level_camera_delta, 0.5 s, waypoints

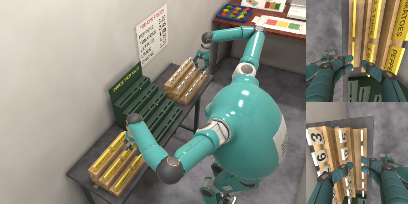R 245 1039 1422, -13 99 8, 84 16 -53, 18, tips 0 -18 146, 12 17 146, -12 17 146. L -169 1038 760, -13 99 8, -84 -15 52, 17, tips 0 18 145, 12 -16 147, -12 -16 147. Base. Camera 1191, -5 68 73, 100 7 0

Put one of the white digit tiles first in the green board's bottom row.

R515561509501500499499t500499499i500500500m500500500 L506556496500501500501t500500500i500500500m500500500 B500500500
